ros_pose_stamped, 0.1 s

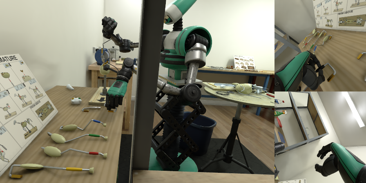R 507 130 1243, 46 80 -38, -35 56 75, 24, tips 15 28 124, 23 66 125, 6 67 126, -10 40 66, -21 39 60. L 503 330 895, 5 -6 -100, -57 -82 2, 1, tips 18 -34 106, 19 -55 108, 7 -45 63, -10 -43 56, -22 -41 51. Base. Camera 632 1069 1190, -31 -92 -26, -95 30 7
right_pose: {position: {x: 0.5069, y: 0.1303, z: 1.2428}, orientation: {x: -0.043, y: 0.830, z: 0.469, w: 0.299}}
right_gripper: {position: 0.0236}
right_thumb: {thumb_x: 0.0152, thumb_y: 0.0277, thumb_z: 0.1240}
right_index: {index_x: 0.0234, index_y: 0.0660, index_z: 0.1252}
right_middle: {middle_x: 0.0064, middle_y: 0.0667, middle_z: 0.1256}
right_ring: {ring_x: -0.0098, ring_y: 0.0401, ring_z: 0.0664}
right_little: {little_x: -0.0214, little_y: 0.0392, little_z: 0.0600}
left_pose: {position: {x: 0.5032, y: 0.3301, z: 0.8951}, orientation: {x: 0.953, y: -0.300, z: 0.031, w: 0.021}}
left_gripper: {position: 0.0007}
left_thumb: {thumb_x: 0.0178, thumb_y: -0.0344, thumb_z: 0.1059}
left_index: {index_x: 0.0185, index_y: -0.0555, index_z: 0.1082}
left_middle: {middle_x: 0.0065, middle_y: -0.0447, middle_z: 0.0631}
left_ring: {ring_x: -0.0100, ring_y: -0.0430, ring_z: 0.0558}
left_little: {little_x: -0.0217, little_y: -0.0414, little_z: 0.0512}
base: {forward: 0.0000, left: 0.0000, turn_left: 0.000}

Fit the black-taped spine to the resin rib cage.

right_pose: {position: {x: 0.4981, y: 0.1288, z: 1.2350}, orientation: {x: -0.113, y: 0.834, z: 0.422, w: 0.337}}
right_gripper: {position: 0.0238}
right_thumb: {thumb_x: 0.0153, thumb_y: 0.0275, thumb_z: 0.1240}
right_index: {index_x: 0.0234, index_y: 0.0660, index_z: 0.1251}
right_ring: {ring_x: -0.0098, ring_y: 0.0400, ring_z: 0.0664}
right_little: {little_x: -0.0212, little_y: 0.0392, little_z: 0.0601}
left_pose: {position: {x: 0.5036, y: 0.3044, z: 0.9084}, orientation: {x: 0.934, y: -0.343, z: 0.058, w: 0.078}}
left_gripper: {position: 0.0000}
left_thumb: {thumb_x: 0.0184, thumb_y: -0.0406, thumb_z: 0.1037}
left_index: {index_x: 0.0196, index_y: -0.0475, index_z: 0.1039}
left_middle: {middle_x: 0.0065, middle_y: -0.0447, middle_z: 0.0630}
left_ring: {ring_x: -0.0103, ring_y: -0.0425, ring_z: 0.0560}
left_little: {little_x: -0.0212, little_y: -0.0409, little_z: 0.0516}
base: {forward: 0.0001, left: 0.0000, turn_left: 0.000}
